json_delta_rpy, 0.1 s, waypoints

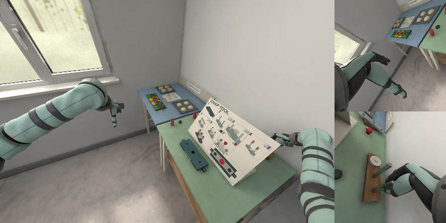R 421 -705 901, 0 0 -100, 97 -24 0, 10, tips 13 28 104, 17 50 105, 3 51 105. L 541 152 1114, 0 0 -100, -100 0 0, 81, tips 13 10 103, 18 -89 104, 3 -90 105. Base. Camera 113 -16 1455, 78 -12 -61, -15 -99 1

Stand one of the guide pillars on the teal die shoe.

{"right": {"position": {"x": 0.8, "y": 1.6, "z": 24.3}, "rotation": {"roll": 0.0, "pitch": -0.3, "yaw": 0.8}, "grip": 0.00, "thumb": {"thumb_x": 0.9, "thumb_y": 8.1, "thumb_z": -2.0}, "index": {"index_x": 0.4, "index_y": -4.7, "index_z": -1.0}, "middle": {"middle_x": 0.2, "middle_y": -2.5, "middle_z": -0.9}}, "left": {"position": {"x": 0.0, "y": -0.1, "z": 0.0}, "rotation": {"roll": -0.1, "pitch": -0.1, "yaw": 0.0}}, "base": {"forward": -0.1, "left": -0.1, "turn_left": 0.0}}
